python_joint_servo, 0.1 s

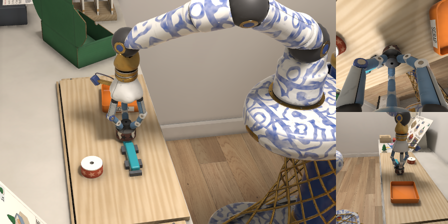R joints -21 53 -53 97 50 57 114, 532 -133 75, 0 0 -100, -97 -24 0, 24, tips 0 -20 146, 17 11 146, -18 9 146. Torso joints 538. Base. Camera 1024 992 1019, -39 -70 -59, -89 45 5
arm.servo_j([-0.358, 0.923, -0.931, 1.696, 0.870, 0.994, 1.997])
arm.gripper.move(0.024)
arm.move_thumb(0.000, -0.020, 0.146)
arm.move_index(0.017, 0.011, 0.146)
arm.move_middle(-0.018, 0.009, 0.146)
torso.move(0.538)
base.move(0.000, 0.000, 0.000)

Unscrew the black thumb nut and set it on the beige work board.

arm.servo_j([-0.301, 0.867, -0.830, 1.695, 0.769, 0.941, 1.563])
arm.gripper.move(0.009)
arm.move_thumb(0.000, -0.010, 0.142)
arm.move_index(0.005, 0.002, 0.139)
arm.move_middle(-0.004, 0.003, 0.140)
